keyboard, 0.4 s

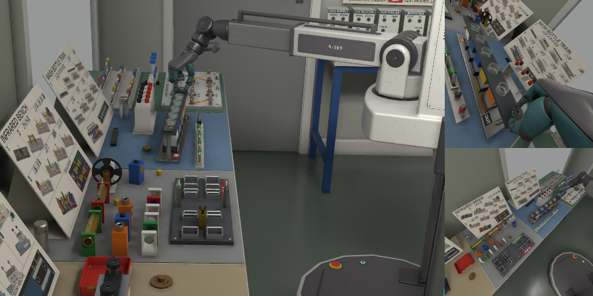R -121 732 2318, 0 100 0, -86 0 -50, 9, tips 15 28 122, 15 68 123, 6 36 86, -9 31 78, -18 32 70. Base. Camera 849, 1 38 92, 100 -3 0

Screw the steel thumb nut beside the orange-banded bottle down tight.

> e34 x9 thumb 0 7 -2 index 1 -11 -2 middle 0 -2 -4 ring 1 -1 -4 little 1 -1 -4
